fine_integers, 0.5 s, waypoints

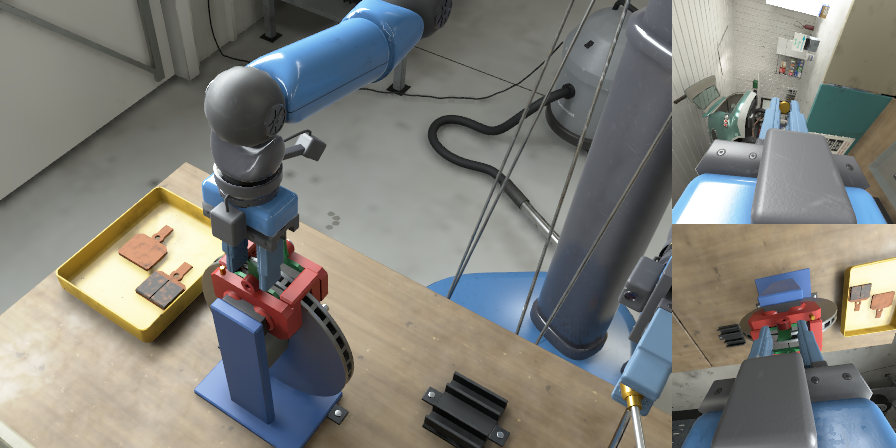R 667 51 1070, 7 3 -100, 40 -91 0, 37. L 514 431 1227, 93 37 0, 0 0 -100, 14. Base. Camera 860 550 1727, -35 -57 -74, -85 52 0
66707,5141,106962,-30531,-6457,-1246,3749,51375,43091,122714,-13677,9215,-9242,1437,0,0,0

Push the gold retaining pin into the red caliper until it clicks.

66491,4603,110942,-30483,-6309,-1536,3749,51853,37721,121257,-13814,9841,-9290,20,17,4,0
